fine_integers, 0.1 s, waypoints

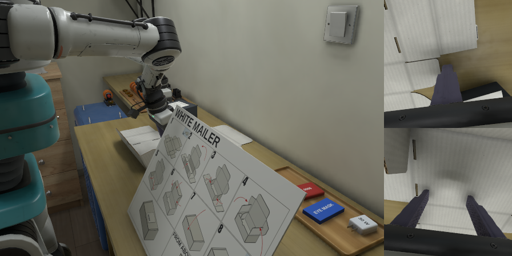R 493 68 17, 26 -2 -97, 6 100 0, 80. L 567 306 15, 0 0 -100, 6 100 0, 0. Base. Camera 63 -790 494, 47 80 -38, 86 -52 -3
49253,6782,1736,916,28751,-129,7962,56703,30571,1488,-929,-31370,21,0,0,0,0

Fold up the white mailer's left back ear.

49256,6666,844,918,28850,-68,7963,56729,29566,1000,-1081,-31313,102,0,0,-3,4
